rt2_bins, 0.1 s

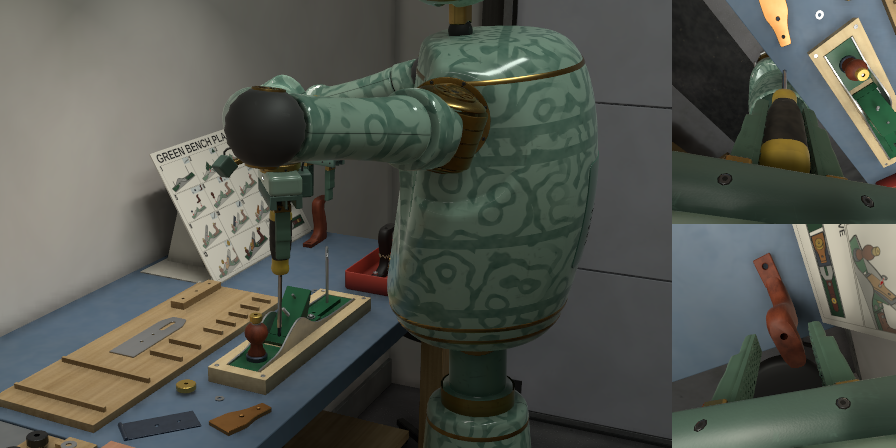R 440 -618 994, 1 1 -100, 92 -40 1, 44. L 317 213 1145, 0 -1 -100, 41 -91 1, 29. Base. Camera -37 1567 1616, 19 -94 -30, -98 -20 0

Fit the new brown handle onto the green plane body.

0 128 128 120 127 128 137 152 128 128 128 128 128 128 211 128 128 128
